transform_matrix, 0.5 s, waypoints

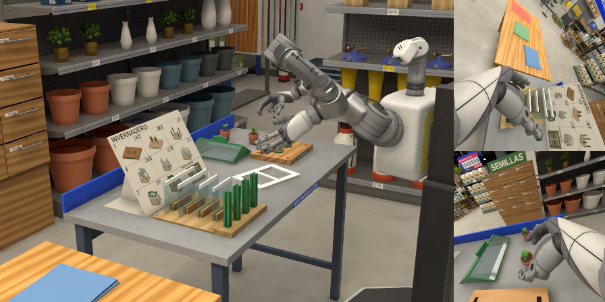R 809 -104 146, 2 76 -65, 100 -2 0, 69, tips 12 8 134, 26 93 135, 6 93 135, -11 44 72. L 283 546 308, 93 3 -36, 19 -88 43, 104, tips 9 10 133, 25 -112 135, 6 -113 135, -11 -113 131. Base. Camera -865 1965 865, 65 -69 -32, -73 -68 -1
right matrix: 0.017 1.000 0.017 0.809 0.648 -0.024 0.761 -0.104 0.761 -0.002 -0.649 0.146; gripper: 0.069; thumb: 0.012 0.008 0.134; index: 0.026 0.093 0.135; middle: 0.006 0.093 0.135; ring: -0.011 0.044 0.072
left matrix: 0.305 0.189 0.934 0.283 0.466 -0.884 0.027 0.546 0.830 0.427 -0.357 0.308; gripper: 0.104; thumb: 0.009 0.010 0.133; index: 0.025 -0.112 0.135; middle: 0.006 -0.113 0.135; ring: -0.011 -0.113 0.131
base: 0.000 0.000 0.000

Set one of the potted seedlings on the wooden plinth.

right matrix: 0.026 0.999 0.021 0.852 0.747 -0.034 0.664 -0.095 0.664 -0.001 -0.748 0.082; thumb: 0.012 0.007 0.134; middle: 0.006 0.094 0.135
left matrix: 0.306 0.189 0.933 0.283 0.467 -0.884 0.026 0.546 0.830 0.427 -0.359 0.308
